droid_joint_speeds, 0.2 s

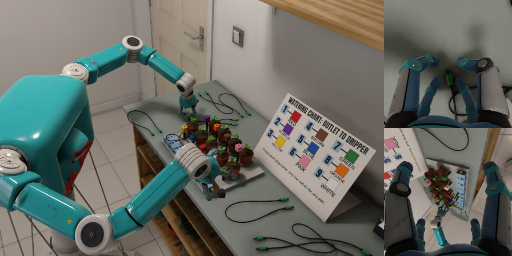R joints 69 38 -27 75 83 -86 -127, 604 -139 249, 25 60 -76, -96 24 -12, 126, tips 0 -73 123, 72 0 123, 0 72 123, -72 0 123. L joints 71 77 -86 91 73 -78 -106, 475 528 39, 2 39 -92, 75 60 27, 40, tips 0 27 123, 26 0 123, 0 -27 123, -27 0 123. Torso joints 419. Base. Camera 603 -938 1003, -6 81 -59, 100 8 0

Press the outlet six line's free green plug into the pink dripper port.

[0.00, 0.00, 0.00, 0.01, 0.00, 0.00, 0.01, 0.00, 0.000, 0.000, 0.000, 0.000, 0.000, 0.000, 0.000, 0.000, 0.000, 0.000, 0.000, 0.000, 0.14, -0.50, -0.18, -0.09, -0.36, -0.73, 0.86, 0.68, 0.000, 0.000, 0.000, 0.000, 0.000, 0.000, 0.000, 0.000, 0.000, 0.000, 0.000, 0.000, 0.000, 0.000, 0.000, 0.00]
